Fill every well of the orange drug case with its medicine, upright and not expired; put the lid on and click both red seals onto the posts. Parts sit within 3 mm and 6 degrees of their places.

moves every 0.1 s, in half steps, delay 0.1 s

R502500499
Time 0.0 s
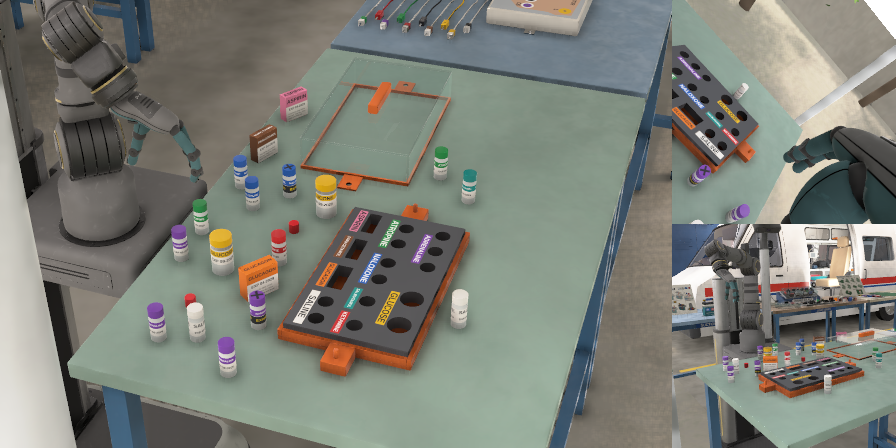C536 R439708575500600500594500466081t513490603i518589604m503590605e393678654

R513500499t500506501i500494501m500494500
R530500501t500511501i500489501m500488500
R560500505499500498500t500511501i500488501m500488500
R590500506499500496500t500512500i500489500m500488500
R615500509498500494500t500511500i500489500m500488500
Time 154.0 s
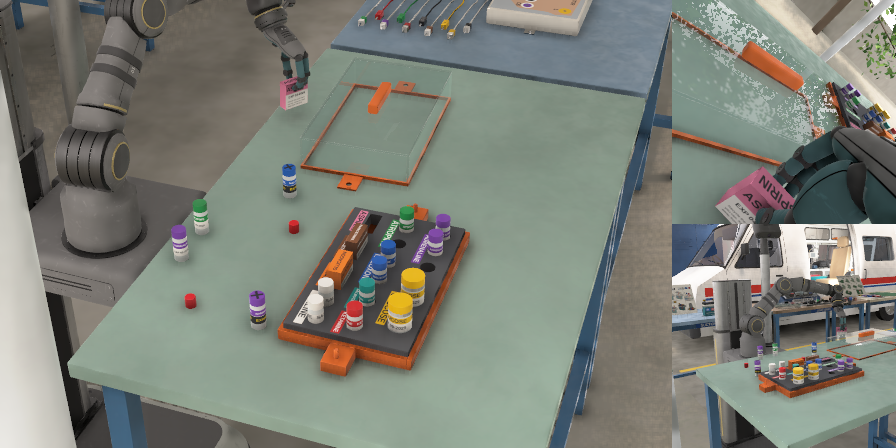C536 R478758736500600500562500422015t513525604i518553605m503553605e412704692

R538418406500486500500
R549444382500482500500
R554468368500480500500
R556486362500480500500
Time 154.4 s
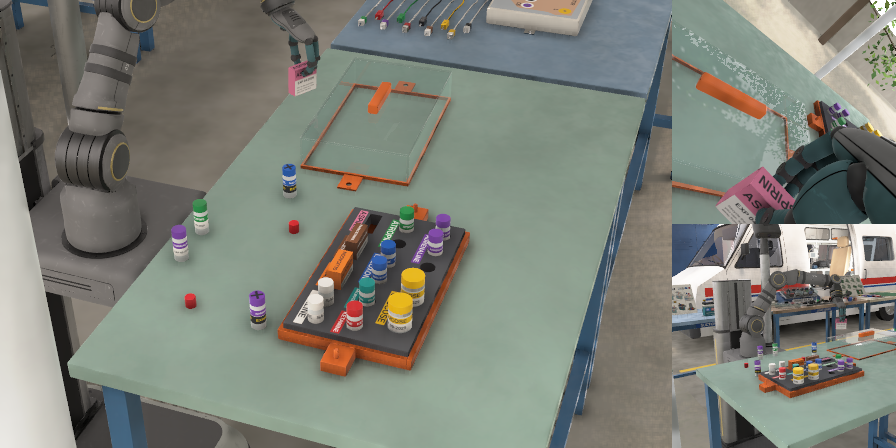C536 R485747720500600500569500428015t513525604i518553605m503553605e411695680

R557494360500478500500
R555498361500478500500
R555498361500478500500
R555500361500478500500
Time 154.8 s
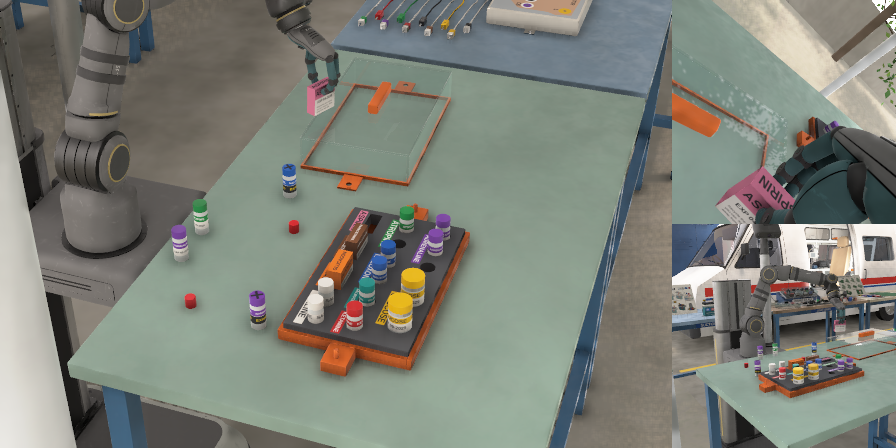C536 R494746698500600500577500436015t513525604i518553605m503553605e409689667

R555500361500480500500
R554500359500480500500
R552498358500480500500
R550498358500478500500
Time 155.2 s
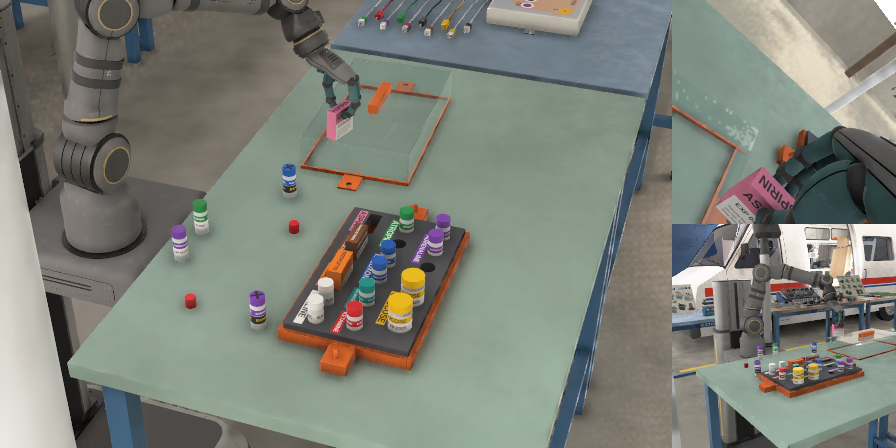C536 R502747676500600500584500446015t513525604i518553605m503553605e408686658

R547498357499478498500
R543498357499478498500
R538502354499478498500
R532508355500478500500
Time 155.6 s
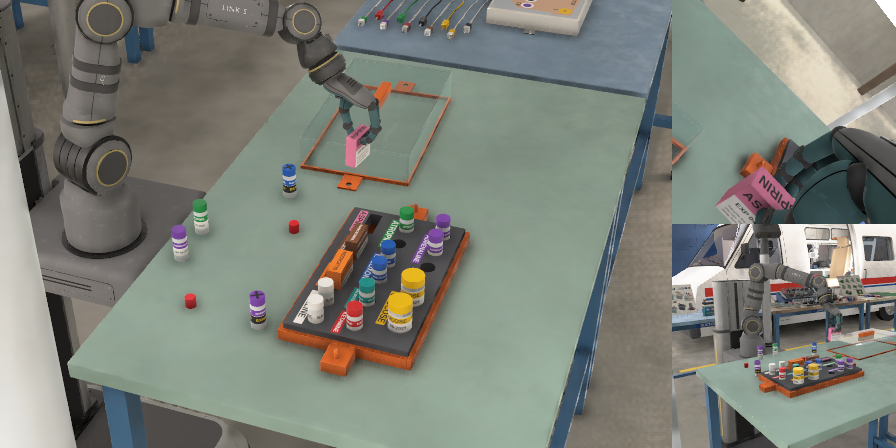C536 R509747654500600500590500456015t513525604i518553605m503553605e408686653

R525526366500480500500
R520550387499484498500
R514566420
R508568454499494498500
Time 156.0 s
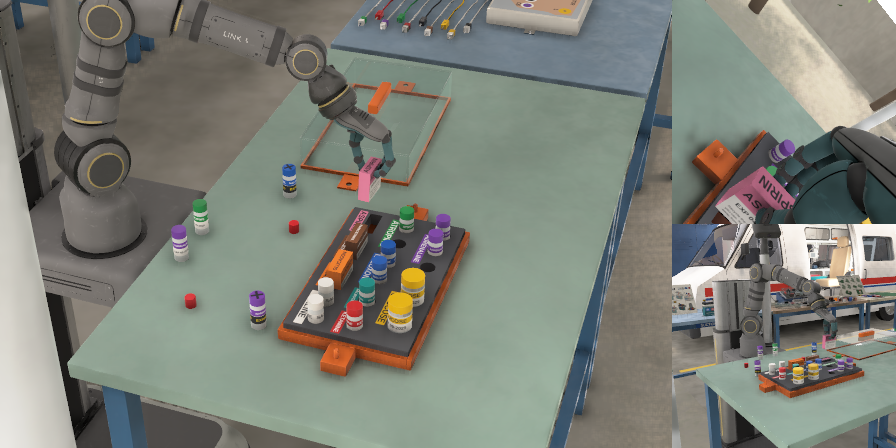C536 R513753635500600500594500465015t513525604i518553605m503553605e412687652

R503550480
R500530494
hold
hold
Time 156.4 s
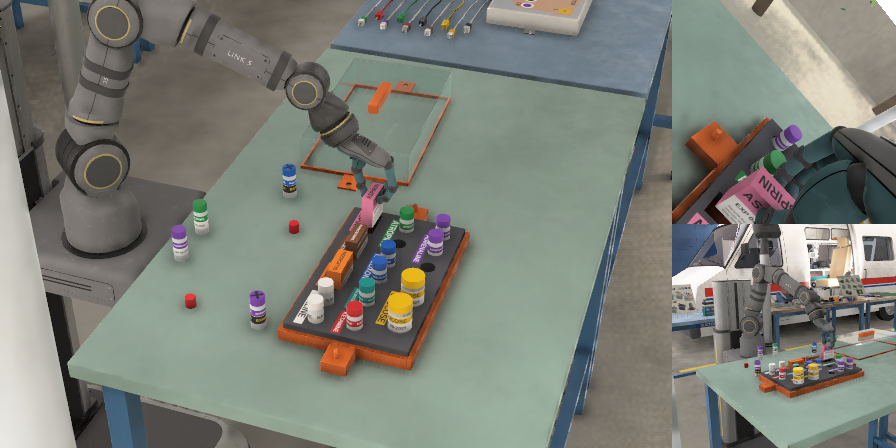C536 R513759633501600500594500466015t513525604i518553605m503553605e415687653

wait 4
R500500500
hold
R498500501
hold
hold
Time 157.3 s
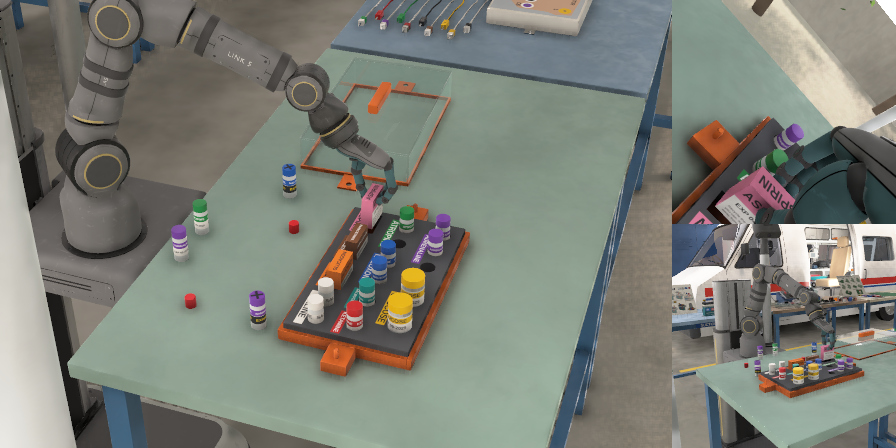C536 R513760633500600500594500466015t513525604i518553605m503553605e414687653

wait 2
R499502498499496498500
R499506498500494494500t500511497
R497510499
R499514498500496496500
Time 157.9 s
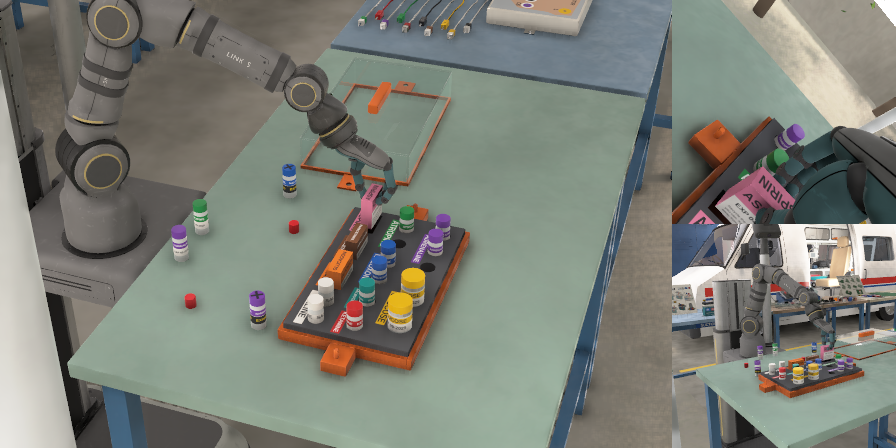C536 R513760633502600500595498468015t513525604i518553605m503553605e414687652

R500514500
R500516500
R500516500
R500516500
